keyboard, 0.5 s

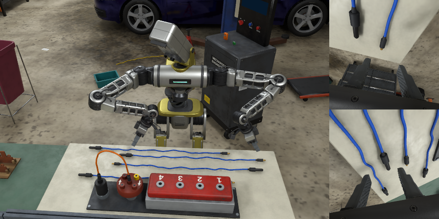R -182 1089 1214, -49 86 -16, -12 -24 -96, 52. L 469 1079 1157, 52 85 -6, 7 2 100, 52. Base. Camera 1185, -1 58 81, 100 2 0

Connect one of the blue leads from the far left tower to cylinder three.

R> a2 f2 w4 i1 q1 j4 L> d1 f9 s1 i1 e1 l3
